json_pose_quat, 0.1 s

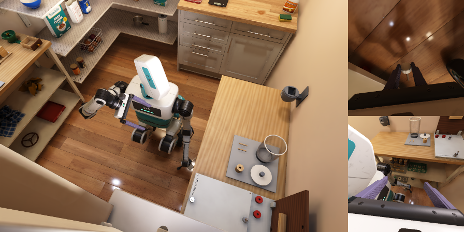R 290 77 1020, -22 70 -68, 98 14 -17, 128. L 141 354 69, -35 10 -93, -50 -86 10, 36. Base. Camera 777 418 1982, -49 -17 -86, -34 94 0
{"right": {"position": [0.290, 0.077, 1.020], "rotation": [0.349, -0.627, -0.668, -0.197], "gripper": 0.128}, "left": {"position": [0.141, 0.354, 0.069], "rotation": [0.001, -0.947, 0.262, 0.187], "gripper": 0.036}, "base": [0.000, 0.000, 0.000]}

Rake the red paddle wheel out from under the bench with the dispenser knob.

{"left": {"position": [0.117, 0.359, 0.053], "rotation": [0.027, -0.958, 0.218, 0.182], "gripper": 0.026}}
